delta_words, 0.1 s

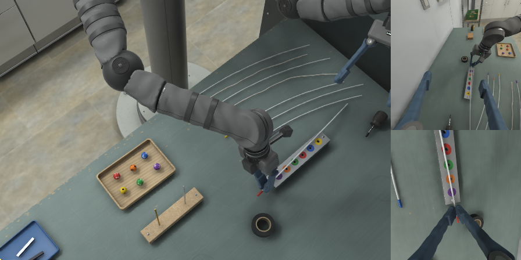R 181 1292 462, 23 95 -23, 66 -32 -68, 0. L 396 1043 611, -39 60 -70, -73 26 63, 124. Camera 1332, -1 90 44, 100 1 0

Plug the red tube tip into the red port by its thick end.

R right 1 down 5 away 1 tipaway 0 open 18 L right 0
